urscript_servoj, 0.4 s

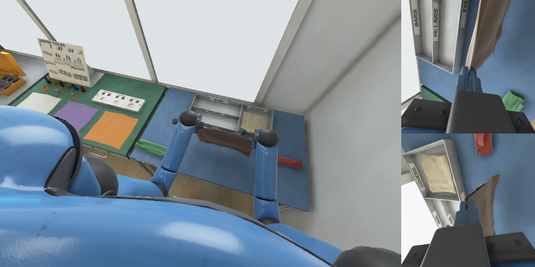R joints -12 3 112 -5 -88 101, 537 -141 194, 46 0 -89, -89 -1 -46, 3. L joints -7 2 113 -3 -88 -84, 536 173 196, 47 0 -89, -89 0 -46, 3. Torso joints 808. Base. Camera 95 20 898, 49 15 -86, 29 -96 0
servoj([-0.2086, 0.0591, 1.9476, -0.0954, -1.5337, 1.7541]) # right
rq_move(248) # right
servoj([-0.1188, 0.0423, 1.9711, -0.0511, -1.5323, -1.4589]) # left
rq_move(248) # left
set_torso([0.808])
set_base([0.000, 0.000, 0.0000])

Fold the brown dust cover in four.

servoj([-0.1953, 0.1195, 1.8822, -0.1062, -1.4225, 1.7437]) # right
rq_move(255) # right
servoj([-0.1144, 0.1049, 1.9054, -0.0654, -1.4223, -1.4656]) # left
rq_move(249) # left
set_base([0.000, 0.000, 0.0002])
